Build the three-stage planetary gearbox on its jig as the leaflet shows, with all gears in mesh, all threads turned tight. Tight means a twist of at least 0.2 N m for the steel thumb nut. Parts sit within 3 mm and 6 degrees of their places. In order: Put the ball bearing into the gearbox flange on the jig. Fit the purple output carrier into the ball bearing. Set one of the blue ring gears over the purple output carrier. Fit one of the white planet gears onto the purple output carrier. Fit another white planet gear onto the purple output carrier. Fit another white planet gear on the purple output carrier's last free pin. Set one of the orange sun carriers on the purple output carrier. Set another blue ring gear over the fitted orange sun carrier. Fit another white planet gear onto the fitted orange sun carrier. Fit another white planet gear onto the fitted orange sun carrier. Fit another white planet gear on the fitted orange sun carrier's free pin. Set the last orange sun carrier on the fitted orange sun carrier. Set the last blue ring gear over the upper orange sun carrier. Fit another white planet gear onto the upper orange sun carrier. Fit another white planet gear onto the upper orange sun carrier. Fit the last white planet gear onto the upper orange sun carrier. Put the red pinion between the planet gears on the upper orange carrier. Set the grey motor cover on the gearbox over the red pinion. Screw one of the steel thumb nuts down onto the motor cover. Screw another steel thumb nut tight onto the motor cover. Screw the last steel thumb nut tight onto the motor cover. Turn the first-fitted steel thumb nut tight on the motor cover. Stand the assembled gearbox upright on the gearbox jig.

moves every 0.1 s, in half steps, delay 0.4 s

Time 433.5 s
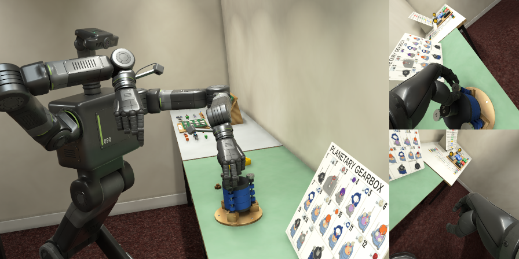C515 R457570514500600500521500402022t515522624i515572626m506544574r490540566l478540559e381524502 L515624551500600500482500598017t515470624i524438625m506437625r490457556l478458551e517574653

L499498501500548500500
L499496501499542501500e498508493
L499496501499524501500
hold
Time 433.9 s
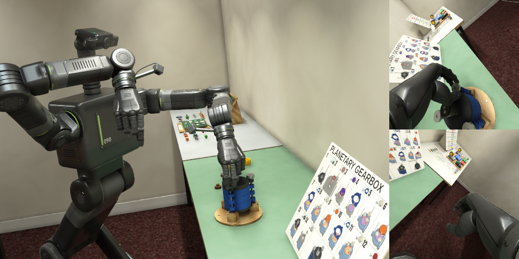C515 R457570514500600500521500402022t515522624i515572626m506544574r490540566l478540559e381524502 L515624551500600500487500599017t515470624i523438625m505437625r490457556l478458551e517574653

hold
hold
L499496501500514500500
L499496501500528500500
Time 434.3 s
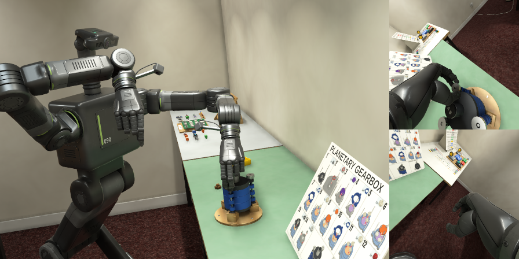C515 R457570514500600500521500402022t515522624i515572626m506544574r490540566l478540559e381524502 L515624551499600500513500599017t515470624i523438625m505438625r490457556l478458551e517576652

L499498501499534499500
L499496501499532499500
L499496501500522500500
Li498515495
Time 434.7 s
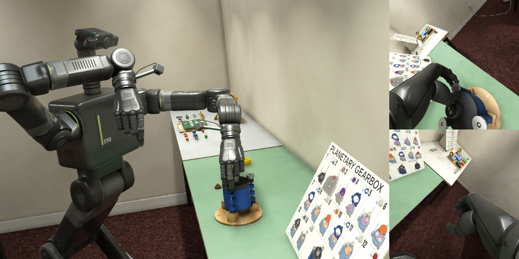C515 R457570514500600500521500402022t515522624i515572626m506544574r490540566l478540559e381524502 L515624551500600500516500599017t515470624i523438625m505437625r490457556l478458551e517576652

Lt499476491i498514495m500512495
hold
hold
L500498503500512500500t499477491i498513495m500511495
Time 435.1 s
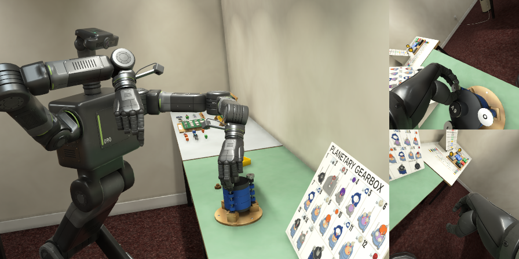C515 R457570514500600500521500402022t515522624i515572626m506544574r490540566l478540559e381524502 L515624551500600500536500593014t514468624i523439625m506438624r490457556l478458551e516578649

L500498503500522500500t499477492i498512496m500511496
L500498503500518500500t498478493
Lt498480493m500509496
L499498501t498480493m500509496
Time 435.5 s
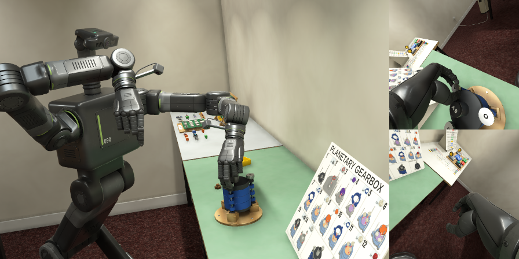C515 R457570514500600500521500402022t515522624i515572626m506544574r490540566l478540559e381524502 L515624551500600500537500593017t514470624i524439625m506438625r490457556l478458551e516578649

Lt499481493i498511496m500508496
Lt499481494i498510496
L500498503500508500500t500481494
L499498501500518500500t502481494i498511496m500508497
L497498503500520500500t502479493i498512496m500509497
Lt502477492i498513495m500510496
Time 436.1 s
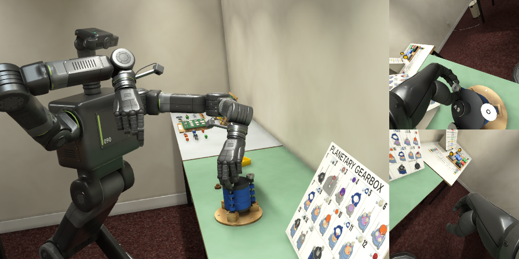C515 R457570514500600500521500402022t515522624i515572626m506544574r490540566l478540559e381524502 L515624551500600500545500589017t514470624i524439625m505438625r490457556l478458551e516579647

hold
L497498503500502500500t501477493m500510496
Lt501478493i497513495
hold
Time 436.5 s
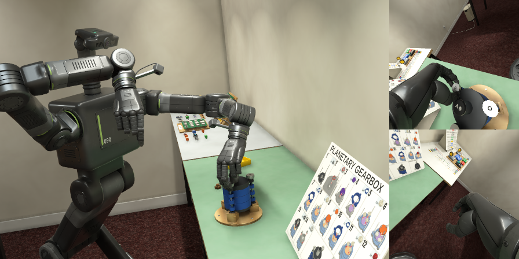C515 R457570514500600500521500402022t515522624i515572626m506544574r490540566l478540559e381524502 L515624551500600500553500585016t514470624i524439625m505439625r490457556l478458551e515580645

L500498503500502500500t501479494i497512496m501508497
L500498503500512500500t501480494
L499498504499522499500
L499500504499518499500t501481494i497512496
L499500504500508500500t500482495m500507497
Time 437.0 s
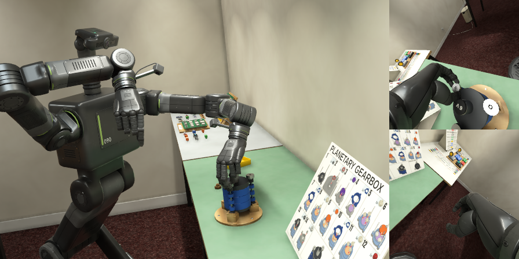C515 R457570514500600500521500402022t515522624i515572626m506544574r490540566l478540559e381524502 L515624551500600500555500584017t514471625i524439625m505439625r490457556l478458551e515580645

Lt499483495i498511496
hold
hold
Lt499491498i499506499m500504499
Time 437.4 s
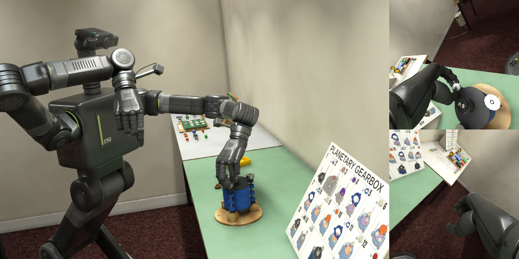C515 R457570514500600500521500402022t515522624i515572626m506544574r490540566l478540559e381524502 L515624551500600500563500578018t516471625i524438625m506439625r490457556l478458551e514580643

Lt500500501i499500500m500501500
Lt500501500i500499500m500499500
Lt500501500i500498500m500498500
Lt500502499m500498499
L500498503t500503500i500497500m500498500
Lt500506500i500494500m500493500r500501504l501502503
Lt500505499r500501505l501503505
Lt500503500r500501505l501502505
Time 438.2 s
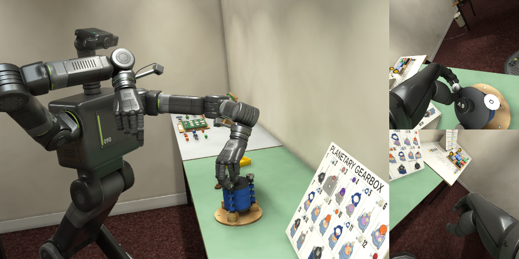C515 R457570514500600500521500402022t515522624i515572626m506544574r490540566l478540559e381524502 L515624551500600500563500577022t516473625i524436626m506436626r490457556l478458551e514580642

Lt500501500r499501506l501501505
Ll501500504
Lr500501504
hold
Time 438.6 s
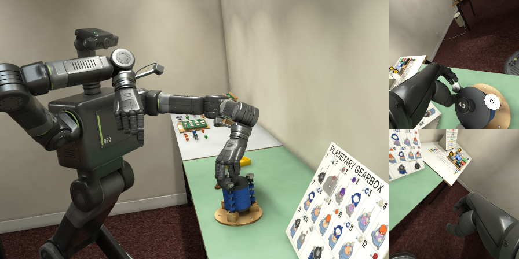C515 R457570514500600500521500402022t515522624i516572626m506544574r490540566l478540559e381524502 L515624551500600500563500577032t515477625i524430626m506430625r491459560l478460554e514580642

Lr500500501
hold
hold
hold
hold
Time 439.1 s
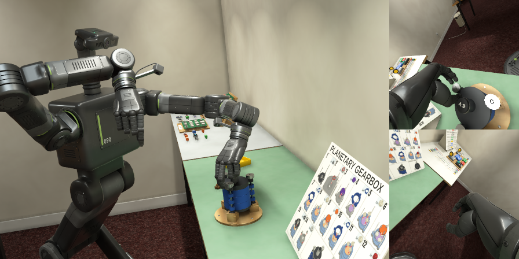C515 R457570514500600500521500402022t515522624i516572626m506544574r490540566l478540559e381524502 L515624551500600500563500577033t515477625i524430626m506429625r490460566l479461559e514580642

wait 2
L499500504500496500500t500497500i500502500m500501500
L499500504500490500500t501493498i500504499m500503499r500500499l500500499e503494511
L499498504499474499500t501498500i500502500m500502500r500500499l500500501e508490524
L499498501497458500500i500501500m500502500r500500501
L499498501499438501500r500500501l501500501
L497500503500422500500
L499500504499414499500
L497500503497414500500e505484524
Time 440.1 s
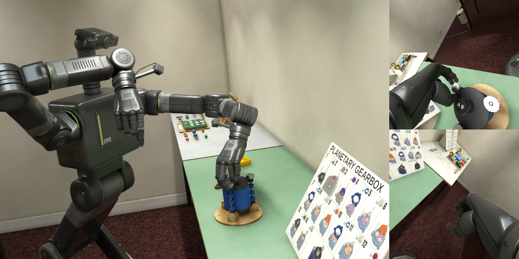C515 R457570514500600500521500402022t515522624i516572626m506544574r490540566l478540559e381524502 L515624551500600501557499582026t515472624i524432625m506431625r490460566l478461559e515579644

L499498501497414500500e500512506
L499498499499414501500
L501496499500418500500
L501496499499446499500
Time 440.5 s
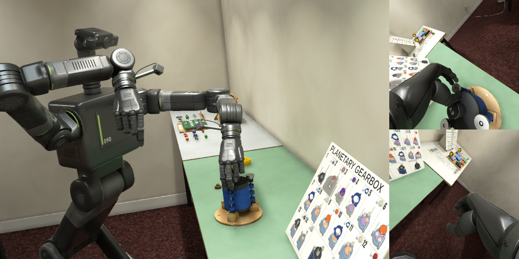C515 R457570514500600500521500402022t515522624i515572626m506544574r490540566l478540559e381524502 L515624551500600501511499599027t515474625i524432626m506432625r490460567l479461560e517575652

L500496500499476499500
hold
hold
L499498501500500500500
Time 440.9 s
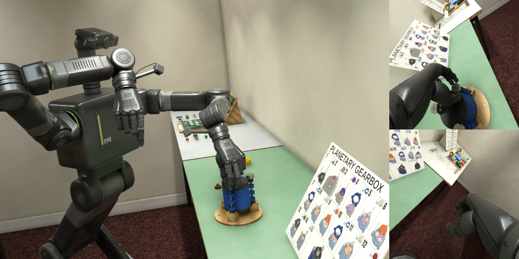C515 R457570514500600500521500402022t515522624i515572626m506544574r490540566l478540559e381524502 L515624551500600500455499589027t515474625i524432626m506432625r490460567l479461560e517576651

hold
hold
hold
hold
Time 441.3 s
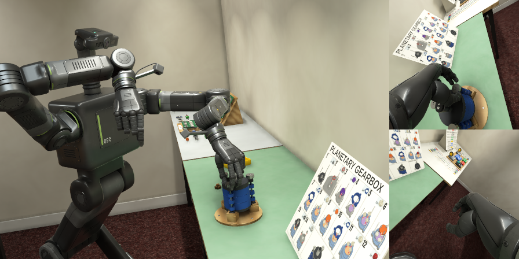C515 R457570514500600500521500402022t515522624i515572626m506544574r490540566l478540559e381524502 L515624551500600500445500584027t515474625i524432626m506432625r490460567l479461560e516576650

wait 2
Lt500493500i500506500m501505500
hold
L499498504t500499500i500506500m500505500
Lt500496499i500501500m500501500
Lt501484495i499507497m499506497r500500498l500500498
Lt502472490i498512496m499512495r500500497
Lt502475491m499511495l500500497
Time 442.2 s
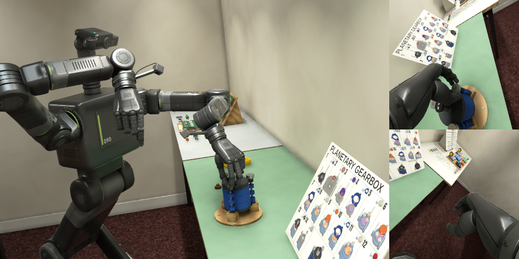C515 R457570514500600500521500402022t515522624i515572626m506544574r490540566l478540559e381524502 L515624551500600500445500584021t515472625i524436626m507435625r490460567l479461560e516576650

Lt502477492m500510496r500500497
Li498511496r500500497l501500497
Lr500500497
Lt502479492i498510496r500500497l501499498
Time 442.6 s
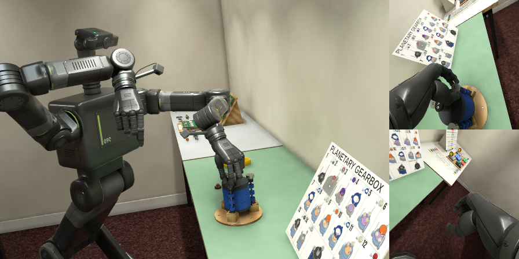C515 R457570514500600500521500402022t515522624i515572626m506544574r490540566l478540559e381524502 L515624551500600500445500584018t515469624i524438625m506436625r490460564l479461558e516576650

Lt501479493m500509496r500500497l500500498
hold
Lt501478493r500499497l500500498
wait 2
L499496501500514500500m499510496r499499499l500499499
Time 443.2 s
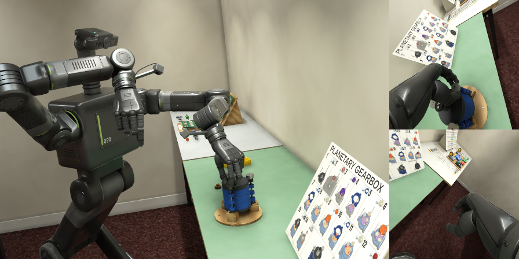C515 R457570514500600500521500402022t515522624i515572626m506544574r490540566l478540559e381524502 L515624551500600500445500584018t515470624i524438625m506436625r490460559l479460554e516576650

L499496501500526500500t502475491i498512496m499511495
L500496503500534500500r500499499
L500496503499534501500t501473490i498513496m500512495r500498499l500499499
L499496501497522500500t500471488i498515495m500513495
Lt498471488m500512495
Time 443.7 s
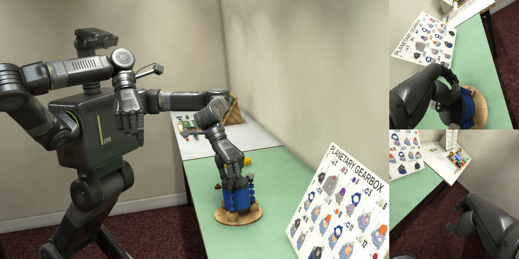C515 R457570514500600500521500402022t515522624i515572626m506544574r490540566l478540559e381524502 L515624551500600500450500587018t516470625i523438625m506436625r490459557l479459552e516576650

Lt497472488m500511495
L497496500500500500500t496473489i498514495
hold
Lt495475490m500510495
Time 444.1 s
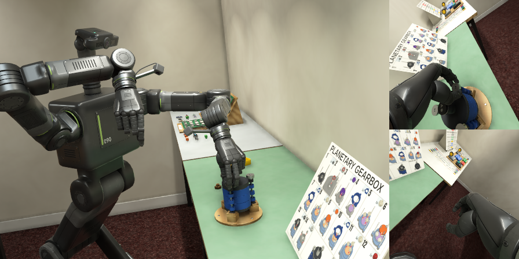C515 R457570514500600500521500402022t515522624i515572626m506544574r490540566l478540559e381524502 L515624551500600500467500594017t519469625i523437625m506438625r490457556l478458551e517577653

L499496501500508500500i498513496m500510496
L499498501500518500500t494476491m500509496
L499498501500520500500
L499496501500514500500
Lt493477491i499512496
Li499511496
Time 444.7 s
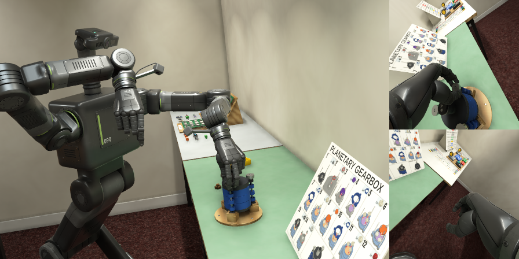C515 R457570514500600500521500402022t515522624i515572626m506544574r490540566l478540559e381524502 L515624551500600500468500595017t519469624i524437625m505437625r490457556l478458551e517577653

Lt492478492
L500498503500502500500i498510497
L500498503500512500500
L500496503500520500500
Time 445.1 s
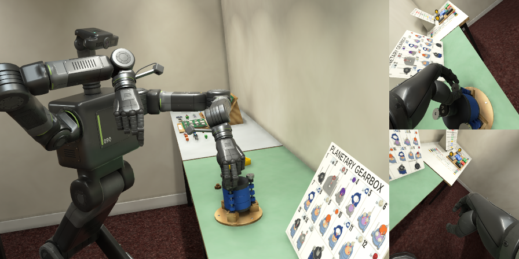C515 R457570514500600500521500402022t515522624i515572626m506544574r490540566l478540559e381524502 L515624551500600500477500597016t519469624i524438625m505437625r490457556l478458551e517578653

L500498503499518499500
hold
L499498501t493479492i498509496m501509496
hold
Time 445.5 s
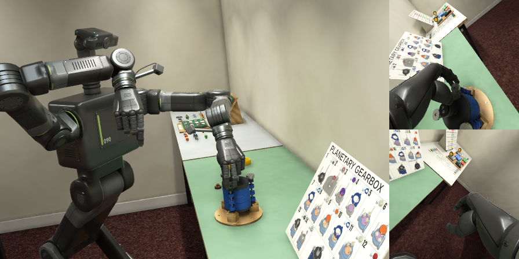C515 R457570514500600500521500402022t515522624i515572626m506544574r490540566l478540559e381524502 L514624551500600500480500598016t518469624i524439625m505437625r490457556l478458551e517578653

hold
L499496501500512500500t494477491i498510497
L499496501500522500500t495474490i498512496m500511495
L499496501500520500500t495473489
Li497513495
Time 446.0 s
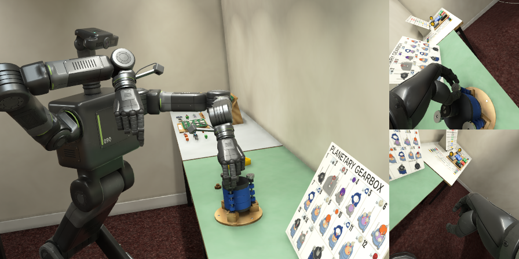C515 R457570514500600500521500402022t515522624i515572626m506544574r490540566l478540559e381524502 L515624551500600500487500599017t516469624i524438625m506437625r490457556l478458551e517578654

hold
hold
L499498501500512500500
L499498501500522500500
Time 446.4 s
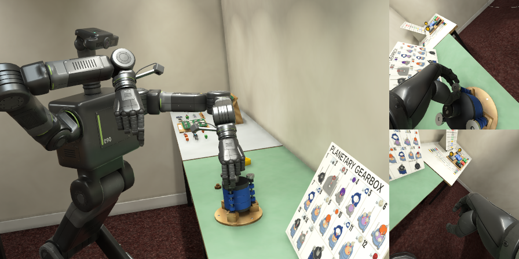C515 R457570514500600500521500402022t515522624i515572626m506544574r490540566l478540559e381524502 L515624551500600500496500600017t516469624i525438625m506437625r490457556l478458551e517579653

L499496501500520500500
hold
Lt494472488i498514495m500512495
hold
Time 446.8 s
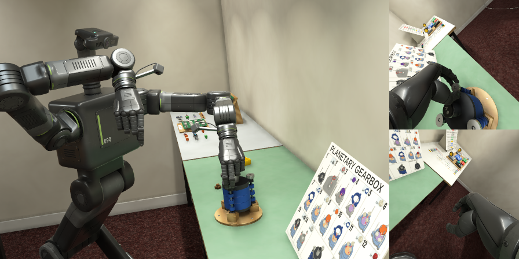C515 R457570514500600500521500402022t515522624i515572626m506544574r490540566l478540559e381524502 L515624551500600500502500600017t516469624i523438625m506437625r490457556l478458551e517579653

hold
Lt496485496i499507498m501506498
Lt500501500i499500500m501500500
Lt500501500i500499500m500499500
Lt499501500i500499500m500498500
Lt499501500i500498500m500498500
Lt499502500i500497500m500497500
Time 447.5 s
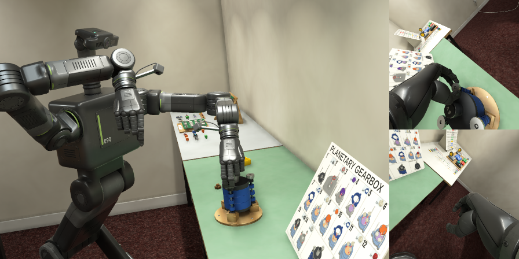C515 R457570514500600500521500402022t515522624i515572626m506544574r490540566l478540559e381524502 L515624551500600500507500600017t516469624i524437625m505437625r490457556l478458551e517580653

Lt498507499i500494500m500494500r500501504l500501503
L499500501t498506499m500496500
Lt499504499r500502507l501502506
Lt499500500
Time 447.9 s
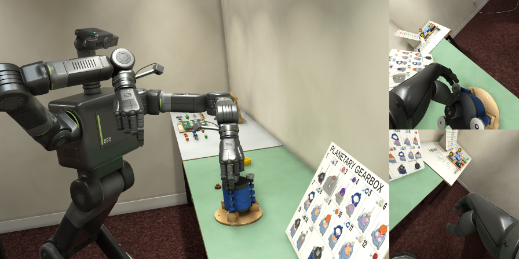C515 R457570514500600500521500402022t515522624i515572626m506544574r490540566l478540559e381524502 L515624551500600500508500600023t517472625i523435625m506434625r490457556l478458551e517579653

Li500499500r500499503l500500503
Lr500500502l500500502
Lr500500502l500500502
Ll501501502
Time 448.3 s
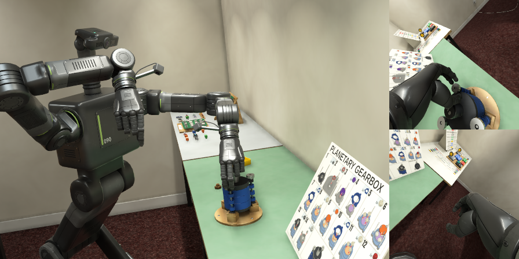C515 R457570514500600500521500402022t515522624i515572626m506544574r490540566l478540559e381524502 L515624551500600500508500600033t515478624i524430625m506430625r490459562l478460556e517580653

hold
Lr500501501
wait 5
Lt500495500i500505500m500505500
L499496501t500490500i500511500m500510500
Lt501491498i500504499m500504499r500500499l500500499
Lt500499500i500501500m500501500r499500500l500500501
L500498500t500496499i500502500m500503499l500499500
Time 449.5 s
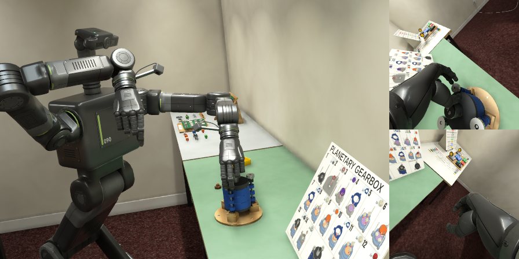C515 R457570514500600500521500402022t515522624i515572626m506544574r490540566l478540559e381524502 L515624551500600500508500600033t515477624i524429625m506430625r490460566l479461560e517580653

Lt502480494i499511497m500511496r500500498l500500499
Lt504466486i497519494m500517493r501500497l501500497
Lt505460481i497519492m499519491l501500497
Lr500500497
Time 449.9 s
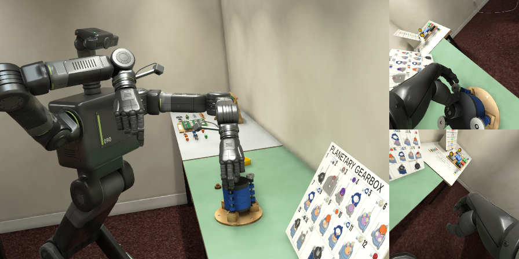C515 R457570514500600500521500402022t515522624i515572626m506544574r490540566l478540559e381524502 L515624551500600500508500600022t515472624i524435625m506434625r490460565l479461559e517580653

Lr500500497l501500498
Lt504462482i497518493l500500498
Lt503465484i497516494m501516493r500500497l500500498
Lt502467485i497515494m501515493l500500498
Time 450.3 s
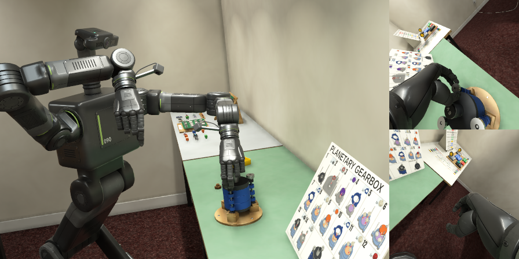C515 R457570514500600500521500402022t515522624i515572626m506544574r490540566l478540559e381524502 L515624551500600500508500600018t515470624i523439625m507437625r490460564l479461558e517580652

Lt502469487i498514495m501514494r500499497l500499498
Lt501471488i498513495m500513494l500499498
L499496501500508500500t501473490i498512496l500499498
L499496501500520500500t500474490i498511496m499512495r499499499
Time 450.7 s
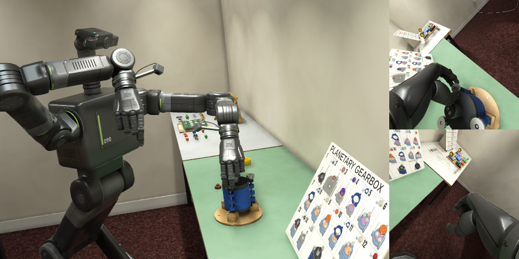C515 R457570514500600500521500402022t515522624i515572626m506544574r490540566l478540559e381524502 L515624551500600500508500600017t516470624i523439625m506437625r491460560l479461554e517580652

L499498501500530500500t500478492i499510497m499511496r499499499l500499499
L497498503499534501500t500479493i499510497m499510496
L496496502499528501500t500477492r500499499l500499499
L496498502500516500500t499475491i498512496m500511495
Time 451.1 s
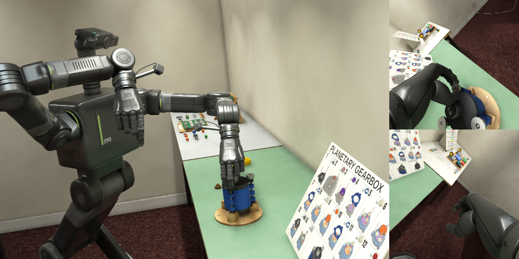C515 R457570514500600500521500402022t515522624i515572626m506544574r490540566l478540559e381524502 L515624551500600500512500599018t516470624i523438625m507437625r491459557l479459552e516580652

Lt498474490m500512495r500498499
Lt497473489i497513495
hold
L497496500500502500500
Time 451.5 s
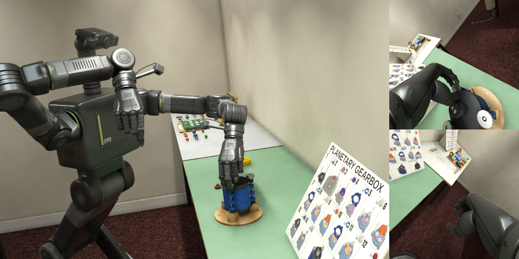C515 R457570514500600500521500402022t515522624i515572626m506544574r490540566l478540559e381524502 L515624551500600500531500595017t518470624i524438625m506438625r490458556l478458551e516582650

L499496501500512500500t497472489e500496492
L499496501500522500500
L499496501500518500500
hold
Lt495473489
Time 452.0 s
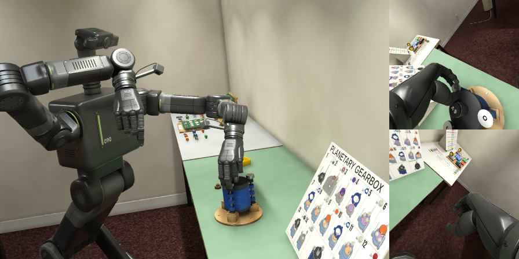C515 R457570514500600500521500402022t515522624i515572626m506544574r490540566l478540559e381524502 L515624551500600500533500594017t518470624i523438625m506438625r490457556l478458551e516582650

hold
Lt494474490
hold
L499498501500504500500t493474490m500511495
L499498501499512499500
L499498501499522499500
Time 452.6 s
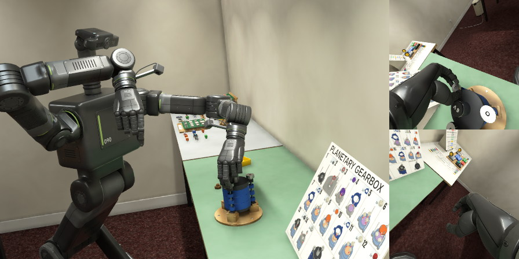C515 R457570514500600500521500402022t515522624i515572626m506544574r490540566l478540559e381524502 L515624551500600500541500591016t519470624i523438625m505438625r490457556l478458551e516582648

L499496501500518500500t492474490i499512496
hold
L499496501t493475490i499512497m500511496
hold
Lt492476490i498511496m501511495
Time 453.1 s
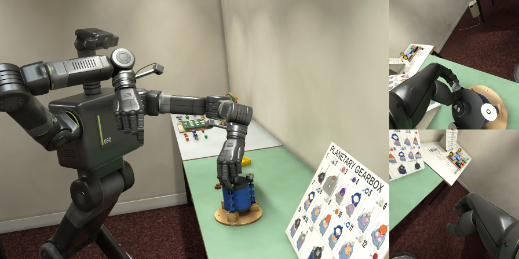C515 R457570514500600500521500402022t515522624i515572626m506544574r490540566l478540559e381524502 L515624551500600500548500588016t519470624i523438625m505439625r490457556l478458551e515582647

L499498501500508500500t492478492i498510497m501510496
L499498501500518500500t491480493i498509497m501509496
L497498503500522500500t492481493i498508497m500508496
Lt498482494m500507497
Lt505486496
